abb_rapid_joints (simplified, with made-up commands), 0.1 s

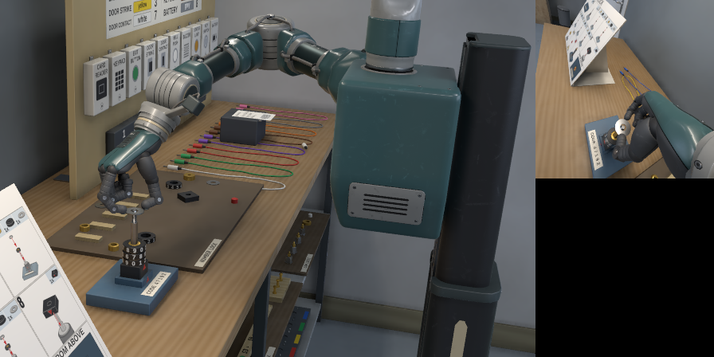R joints 99 47 -104 122 83 -40 37, 439 20 144, -18 19 -97, 68 73 2, 18, tips 17 20 107, 18 62 108, 7 44 67, -10 41 60, -22 40 55. Torso joints 646. Base. Camera 16 1088 605, 17 -93 -32, -98 -20 6
MoveAbsJ [99.1,46.7,-104.2,121.7,82.7,-40.5,36.7], v10, fine, tool0;
g_MoveTo 17.7;
Set_thumb [16.6,20.1,106.6];
Set_index [17.8,62.1,108.1];
Set_middle [6.5,43.6,67.4];
Set_ring [-9.6,41.2,59.7];
Set_little [-21.5,40.4,54.5];
Set_torso [646.3];
Set_base [0.0,0.0,0.0];

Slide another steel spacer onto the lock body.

MoveAbsJ [97.1,46.8,-105.1,121.9,78.9,-39.2,38.2], v100, fine, tool0;
g_MoveTo 14.9;
Set_thumb [16.3,21.2,106.0];
Set_index [18.8,58.1,106.5];
Set_middle [6.5,44.3,67.0];
Set_ring [-9.7,41.1,59.0];
Set_little [-20.8,40.0,53.8];
Set_base [-0.1,-0.1,0.0];
